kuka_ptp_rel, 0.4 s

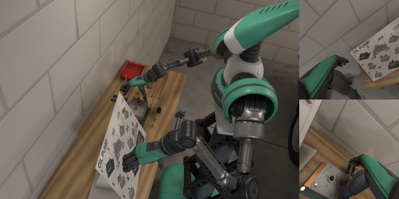R joints 35 35 -51 116 15 -91 64, 465 -111 122, 1 0 -100, 98 -19 1, 96, tips 15 -12 123, 21 104 125, 4 106 125, -13 107 121, -28 104 102. L joints 2 57 41 118 66 -101 4, 373 466 342, 0 0 -100, -100 0 0, 96, tips 15 12 123, 21 -106 124, 4 -106 125, -13 -107 122, -28 -104 102. Torso joints 370. Base. Camera 390 1023 1132, 0 -74 -67, -99 -9 11

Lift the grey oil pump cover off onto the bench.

R: PTP_REL {A1 -1.95, A2 -1.46, A3 -2.92, A4 -0.51, A5 -3.20, A6 1.09, A7 2.29}
